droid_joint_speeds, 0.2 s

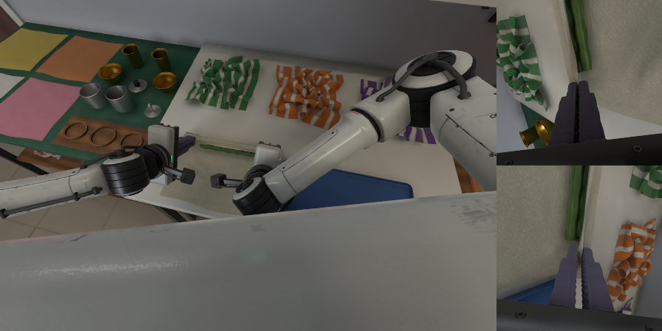R joints 75 13 -119 118 -154 105 46, 423 -92 829, 71 -24 -67, 63 -23 75, 7. L joints 52 49 -89 121 7 -58 -17, 494 124 829, 70 -23 -67, -63 23 -74, 2. Torso joints 378. Base. Head -6 62. Camera 134 -6 1327, 47 -5 -88, -10 -99 0

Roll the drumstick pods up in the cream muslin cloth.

[0.05, -0.31, -0.32, -0.08, -0.04, 0.21, 0.34, 0.94, -0.29, 0.11, 0.00, 0.06, -0.69, 0.14, 0.31, 0.97, -0.008, 0.000, 0.000, 0.00, 0.00, 0.00]
